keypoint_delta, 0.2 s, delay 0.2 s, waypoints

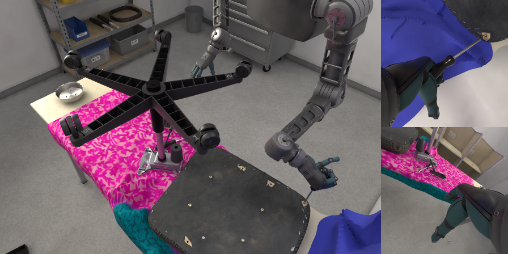R 72 886 1224, 0 100 0, -81 0 -59, 96, tips 15 -12 123, 21 106 124, 4 106 125, -13 107 122. L 481 796 539, 97 22 12, -7 -22 97, 25, tips -23 5 113, 20 -36 71, 5 -34 71, -9 -28 65. Base. Camera 1023, 0 71 70, 100 0 0

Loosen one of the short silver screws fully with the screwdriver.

R499500500501500501502501501t500500500i500500500m500500500r500500500 L497500499499499505500501496t500500500i500499498m500499498r500499497 B500501500
